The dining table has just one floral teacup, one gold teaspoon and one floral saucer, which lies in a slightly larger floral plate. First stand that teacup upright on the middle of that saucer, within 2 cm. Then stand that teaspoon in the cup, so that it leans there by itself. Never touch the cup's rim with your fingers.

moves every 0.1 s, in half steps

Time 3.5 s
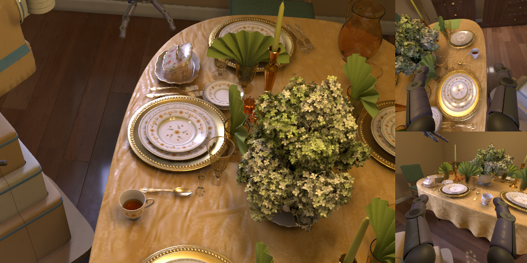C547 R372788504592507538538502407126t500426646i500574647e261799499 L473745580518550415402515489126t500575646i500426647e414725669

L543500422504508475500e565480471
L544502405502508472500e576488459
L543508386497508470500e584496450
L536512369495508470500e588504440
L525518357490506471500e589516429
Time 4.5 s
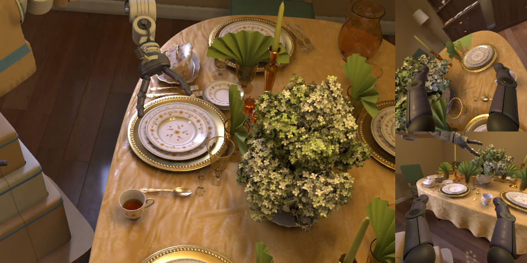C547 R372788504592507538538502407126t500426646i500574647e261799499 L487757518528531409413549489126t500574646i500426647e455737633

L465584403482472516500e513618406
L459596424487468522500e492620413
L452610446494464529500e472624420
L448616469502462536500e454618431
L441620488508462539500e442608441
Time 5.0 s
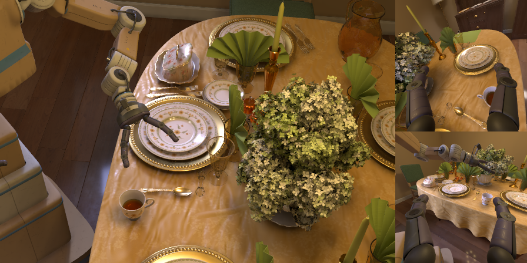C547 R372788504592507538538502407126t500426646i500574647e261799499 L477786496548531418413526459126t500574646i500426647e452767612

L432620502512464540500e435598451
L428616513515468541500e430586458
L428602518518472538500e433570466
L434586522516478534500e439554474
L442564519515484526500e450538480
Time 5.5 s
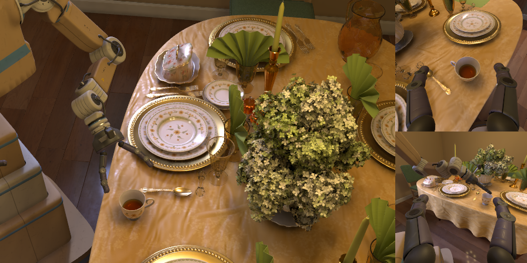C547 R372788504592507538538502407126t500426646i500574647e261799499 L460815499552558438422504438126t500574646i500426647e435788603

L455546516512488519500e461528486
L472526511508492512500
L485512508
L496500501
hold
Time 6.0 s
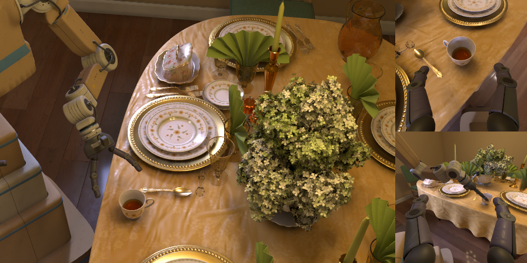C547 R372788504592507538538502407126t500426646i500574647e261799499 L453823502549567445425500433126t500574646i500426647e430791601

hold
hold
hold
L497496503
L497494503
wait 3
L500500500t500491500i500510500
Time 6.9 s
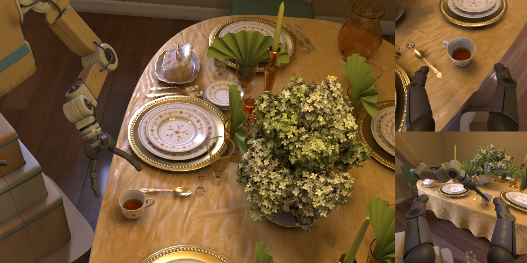C547 R372788504592507538538502407126t500426646i500574647e261799499 L453822502550567445425500433126t500574646i500426647e430791601

L503504495t500488500i500512500
L509512489t500489500i500511500
L514518482t500492500i500511500
L520526477t500494500i500510500
L523530472t500495500i500504500
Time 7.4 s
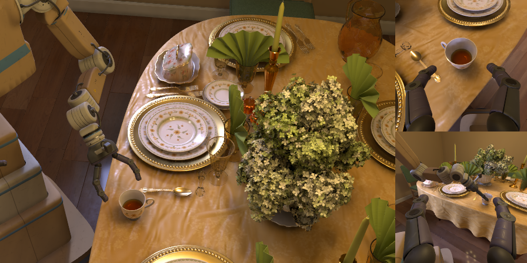C547 R372788504592507538538502407126t500426646i500574647e261799499 L456827498550567445425500433099t500559647i500444647e427793598

L523532472t500494500i500504500
L524532473t500502500i500505500
L521528476t500494501i500519500
L517522480499500501500t500498500i500501500
L512514487t500496500i500502500
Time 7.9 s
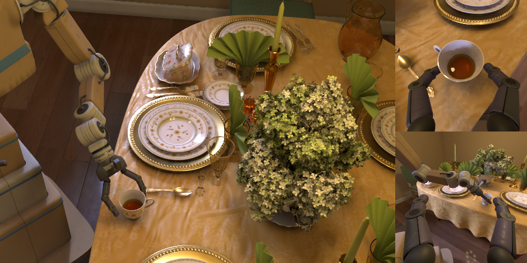C547 R372788504592507538538502407126t500426646i500574647e261799499 L462835491549567445425500433080t500553647i500456647e425794591

L507508493t500500499i500492499
hold
hold
Li500498500
hold
Lt500493500i500506500
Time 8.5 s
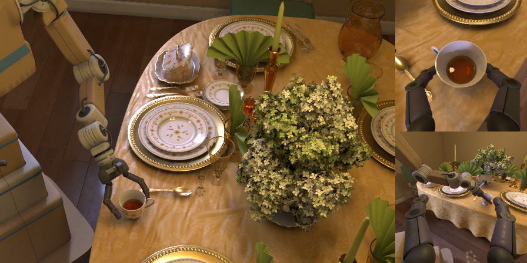C547 R372788504592507538538502407126t500426646i500574647e261799499 L463837490549567444425500433088t500552646i500448647e425793590

Lt500494500i500505500
Li500505500
Li500505499
Li500505498
Lt500499500i500505496
Lt500497499i500506493
Lt500496498i500505493
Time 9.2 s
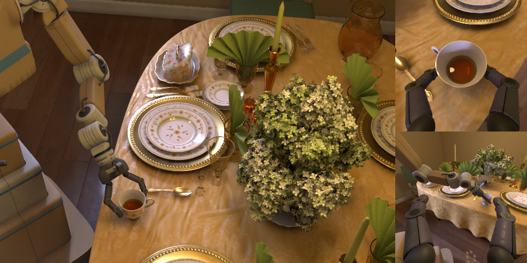C547 R372788504592507538538502407126t500426646i500574647e261799499 L463837490549567445425500433068t500545646i500461641e425793590

Lt500496497
Lt500495493i500498502
Lt500497500i500504500
Lt500493502i500513498
Lt500489503i500522494
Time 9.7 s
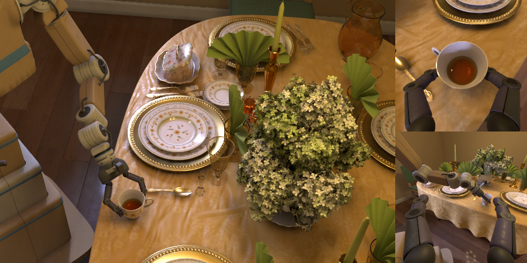C547 R372788504592507538538502407126t500426646i500574647e261799499 L463837490549567445425500433063t500542644i500463639e425794590

Lt500486500
Lt500485498
Li500517496
hold
hold
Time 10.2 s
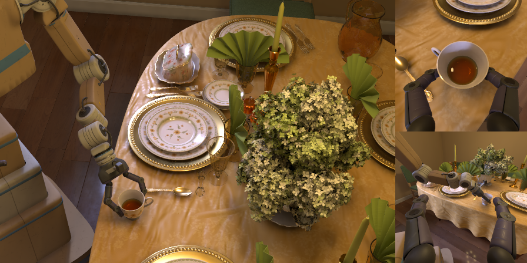C547 R372788504592507538538502407126t500426646i500574647e261799499 L463837490549567444425499433061t500542645i500464639e425793590

L500490503
L501482504e508494503
L504468507e512494508
L506458516499498499500
L511452530499494499500
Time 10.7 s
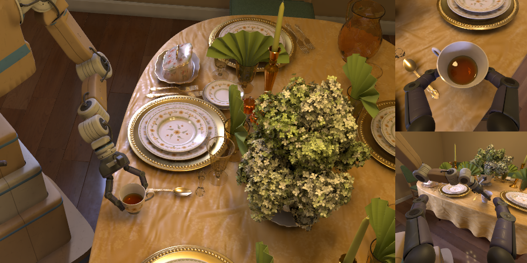C547 R372788504592507538538502407126t500426646i500574647e261799499 L465830492550567445426500433062t500542645i500464639e426793592

L519452545500490500500
L526460560500484500500
L533468573500478500500
L536480583500474500500e518488551
L540488593500472500500e524482557
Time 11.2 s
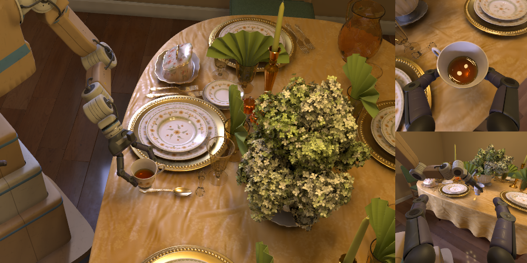C547 R372788504592507538538502408126t500426646i500574647e261799499 L473822511559567454439499421062t500542645i500464639e429792602

L544494597500470500500e523478559
L544496597500470500500
L544496597501470499500
L543494596501470499500
L544494597500468500500
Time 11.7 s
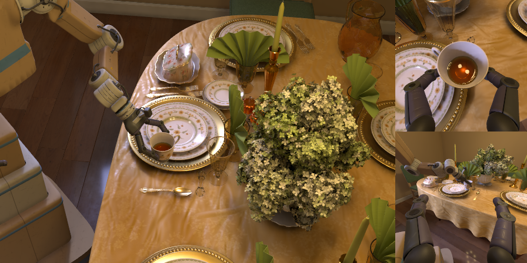C547 R372788504592507538538502408126t500426646i500574647e261799499 L485822537569567471462499407062t500542645i500464639e433786618

L545494596500468500500
L547494598501468499500
L547494595501468499500
L550494595500466500500
L551494594500466500500
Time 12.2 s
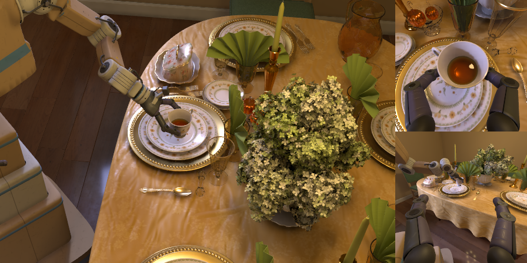C547 R372788504592507538538502408126t500426646i500574647e261799499 L498821563574567492491499400062t500542645i500464639e430784628

L553494592501466499500
L553494592501466499500e496496514
L551492591501466499500
L551492594501466499500
L551494594501468499500
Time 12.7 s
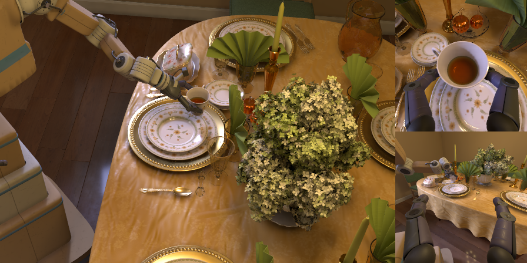C547 R372788504592507538538502407126t500426646i500574647e261799499 L512821588573567515521500402062t500542645i500464639e428785631

L550496589500470500500
L550500584500472500500
L552504580501476499500
L552508574501480499500e514498485
L550514568501484499500
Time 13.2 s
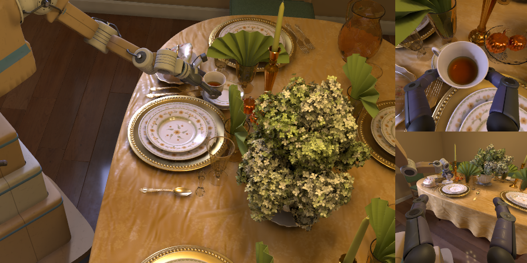C547 R372788504592507538538502407126t500426646i500574647e261799499 L526823610567567531542500409062t500542645i500464639e428787627

L542518556501490499500
L536520546
L526518533499498499500
L518514524500498500500
L512508513
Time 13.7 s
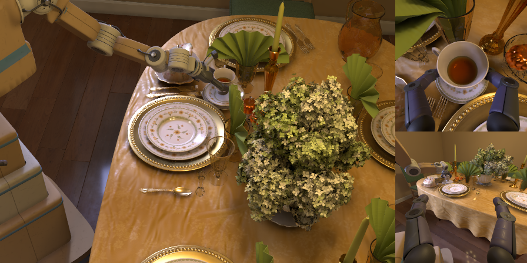C547 R372788504592507538538502407126t500426646i500574647e261799499 L534828620566567534546500411061t500542645i500464639e431787622

L504504507
hold
L497498500
hold
hold
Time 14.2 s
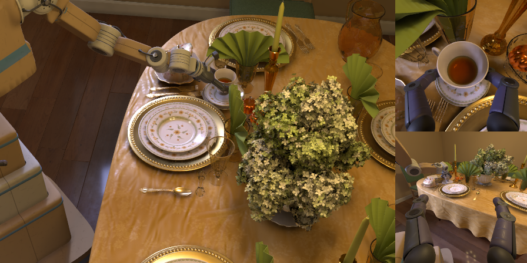C547 R372788504592507538538502407126t500426646i500574647e261799499 L534829621566567534546500411061t500542645i500464639e431786622

hold
hold
L497494500
hold
L497494500
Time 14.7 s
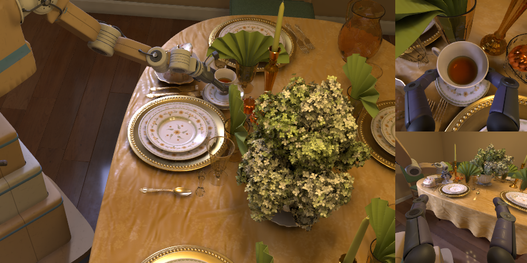C547 R372788504592507538538502407126t500426646i500574647e261799499 L534829621566567534546500411061t500542645i500464639e431786622

hold
hold
L497496500
L497500500
L497502500
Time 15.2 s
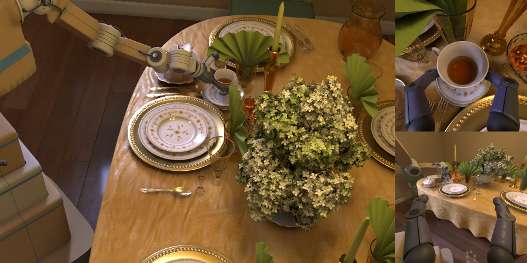C547 R372788504592507538538502407126t500426646i500574647e261799499 L534830621566567534546500411061t500542645i500464639e431786622

L497504500
L497504500
L497506500
L497506500
L496506501
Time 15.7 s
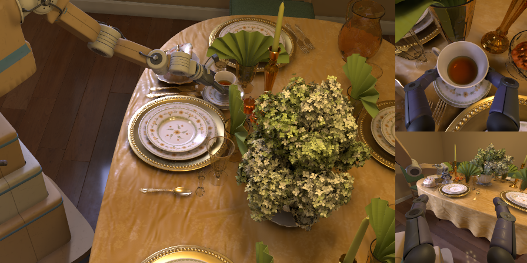C547 R372788504592507538538502407126t500426646i500574647e261799499 L534832621566567534546500411061t500542645i500464639e431787621

L496506501
L497506500
L497506500
L497506500
L497496500
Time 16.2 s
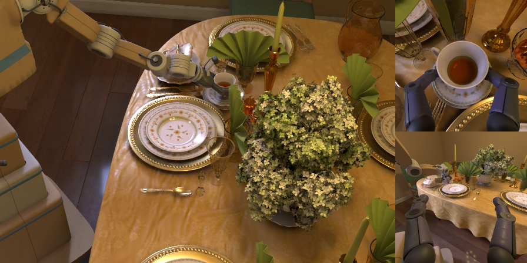C547 R372788504592507538538502407126t500426646i500574647e261799499 L534834621566567534546500411061t500542645i500464639e431787620

L497494500500500500500
hold
hold
hold
hold
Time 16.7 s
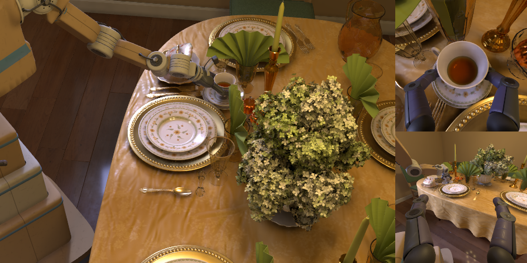C547 R372788504592507538538502407126t500426646i500574647e261799499 L534834620566567534546500411061t500542645i500464639e431787620

Lt500487498i500515497
Lt500494499i500507499
Lt500500501i500500501
Lt500503501i500498504
Lt500504501i500496507
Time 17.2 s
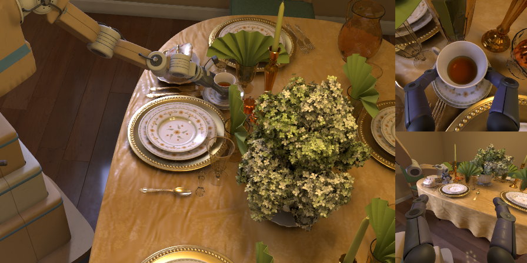C547 R372788504592507538538502407126t500426646i500574647e261799499 L534834620566567534546500411067t500544646i500461641e431787620

Lt500512500i500487507
Lt500509500i500488504
Lt500505500
hold
hold
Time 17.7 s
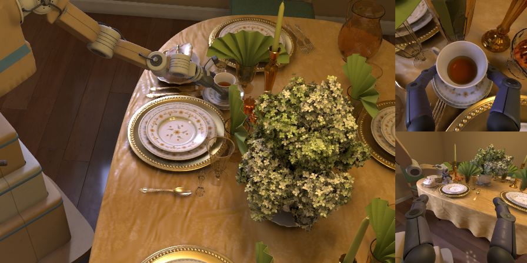C547 R372788504592507538538502407126t500426646i500574647e261799499 L534834620566567534546500411088t500553646i500449647e431787620

hold
hold
L490492498
L481488493
L465478485
L455470476
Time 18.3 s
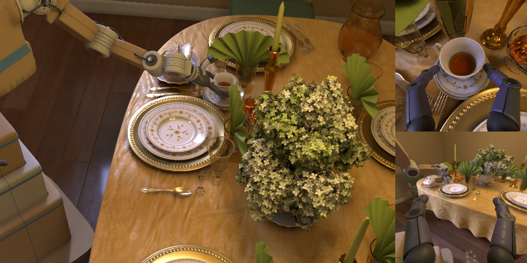C547 R372788504592507538538502407126t500426646i500574647e261799499 L531832619566567534546500411088t500553646i500449647e429788622

L443464465
L438464454500502503500t500493500i500505500
L440468438500506506500t500486493i500512494
L448478423500508508500t500488493
L456486408498510513500t500493493i500514486
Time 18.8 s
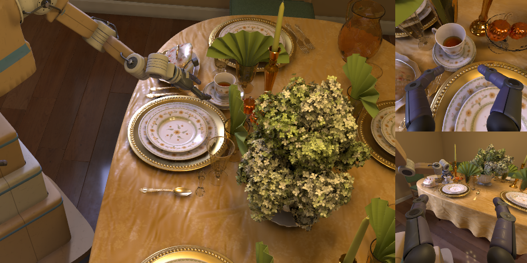C547 R372788504592507538538502407126t500426646i500574647e261799499 L515825602565570530542501409063t500540640i500460642e427787628

L462490397496514514500t500493493i500512488
L465494392496516514500t500489491i500511491
L467496390498516515500i500510496
L467494390496516517500i500506499
L465496392495516515500t500498499i500505500
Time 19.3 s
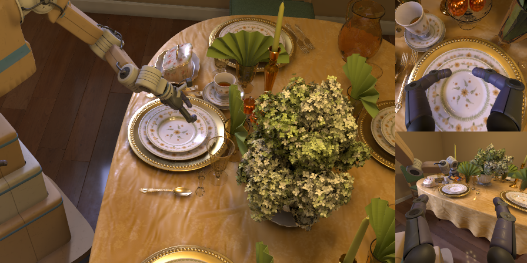C547 R372788504592507538538502407126t500426646i500574647e261799499 L508824577559578521530503405037t500528631i500475631e434786617

L462498392496516514500t500497499i500505500
L459502394496514514500t500494500i500505500
L455504395496514514500t500496499i500501499
L453508400496514514500t500495498i500504497
L449510401497514511500t500497500i500501500
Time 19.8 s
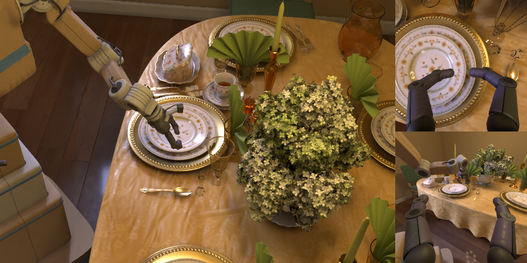C547 R372788504592507538538502407126t500426646i500574647e261799499 L496827546550586511516504401025t500522629i500481629e435788598

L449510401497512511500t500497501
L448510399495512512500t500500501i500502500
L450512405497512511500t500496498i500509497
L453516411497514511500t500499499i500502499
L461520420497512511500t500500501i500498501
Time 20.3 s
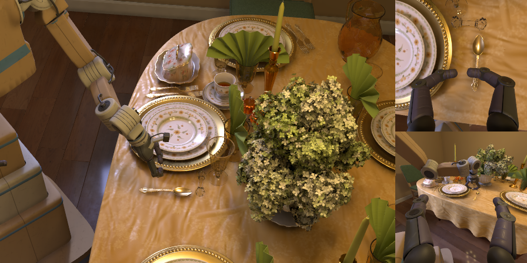C547 R372788504592507538538502407126t500426646i500574647e261799499 L483831520541591504504502400017t500519629i500485629e430787579

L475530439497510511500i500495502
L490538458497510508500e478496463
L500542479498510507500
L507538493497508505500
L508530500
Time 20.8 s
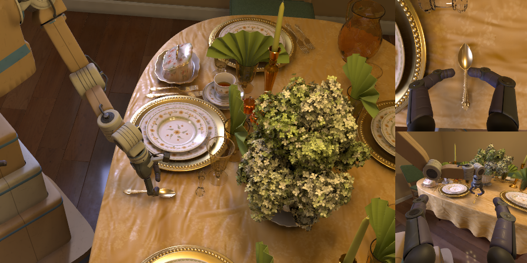C547 R372788504592507538538502407126t500426646i500574647e261799499 L482842511535594499496501400022t500520631i500481630e425786569

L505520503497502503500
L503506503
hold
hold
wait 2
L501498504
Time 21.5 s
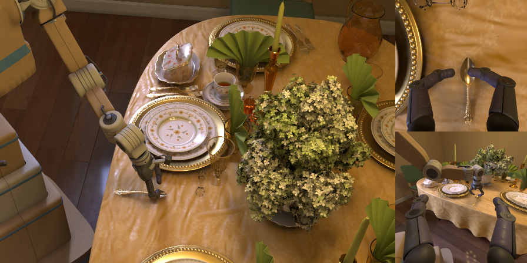C547 R372788504592507538538502407126t500426646i500574647e261799499 L482844511534594498496500400022t500520631i500481630e425786569

hold
hold
hold
L490494501
L479490500
